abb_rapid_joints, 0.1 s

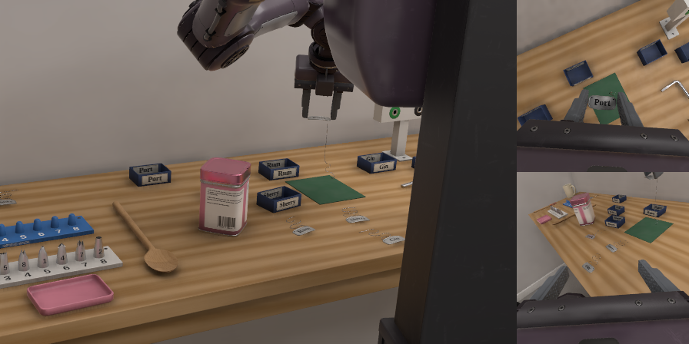R joints 46 72 -99 93 -1 43 -131, 403 -218 101, 23 89 -39, 94 -31 -14, 110. L joints 54 7 -53 63 -61 -56 -84, 635 -17 160, 42 -9 -90, -21 -98 0, 45. Torso joints 861. Camera -937 428 622, 92 -19 -34, -18 -98 6
T_ROB_R: MoveAbsJ [45.8,72.5,-98.7,92.7,-1.0,43.1,-131.3], vmax, fine, tool0;
T_ROB_R: g_MoveTo 110.0;
T_ROB_L: MoveAbsJ [53.7,6.7,-53.2,62.9,-60.8,-55.5,-84.4], vmax, fine, tool0;
T_ROB_L: g_MoveTo 44.5;
Set_torso [861.3];

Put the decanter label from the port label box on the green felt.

T_ROB_L: MoveAbsJ [52.4,6.6,-57.1,60.9,-54.9,-53.3,-87.0], vmax, fine, tool0;
T_ROB_L: g_MoveTo 42.4;
